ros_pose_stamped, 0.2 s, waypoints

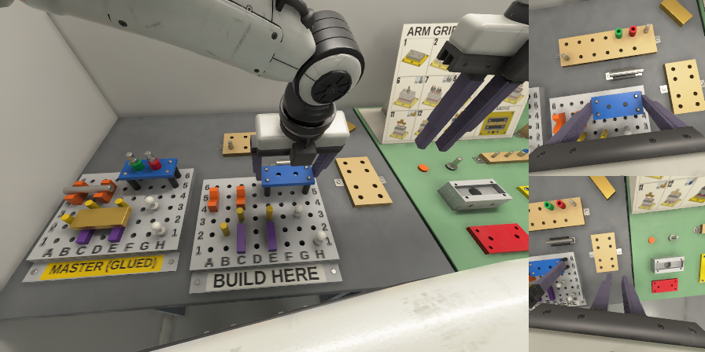R 334 -355 1032, 0 0 -100, -39 -92 0, 23. L 399 -121 930, 27 -4 -96, -14 -99 0, 113. Base. Head -12 51. Camera 144 -16 1255, 61 -13 -78, -21 -98 0
right_pose: {position: {x: 0.3342, y: -0.3550, z: 1.0321}, orientation: {x: 0.980, y: -0.198, z: 0.000, w: 0.002}}
right_gripper: {position: 0.0229}
left_pose: {position: {x: 0.3992, y: -0.1212, z: 0.9303}, orientation: {x: 0.988, y: -0.068, z: 0.140, w: 0.010}}
left_gripper: {position: 0.1134}
base: {forward: 0.0000, left: 0.0000, turn_left: 0.000}
head: {pan: -0.210, tilt: 0.894}

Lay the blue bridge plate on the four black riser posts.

right_pose: {position: {x: 0.3344, y: -0.3546, z: 1.0321}, orientation: {x: 0.980, y: -0.198, z: 0.002, w: 0.000}}
left_pose: {position: {x: 0.3992, y: -0.1212, z: 0.9293}, orientation: {x: 0.988, y: -0.068, z: 0.140, w: 0.008}}
left_gripper: {position: 0.1174}
base: {forward: -0.0003, left: 0.0000, turn_left: 0.000}
head: {pan: -0.215, tilt: 0.891}
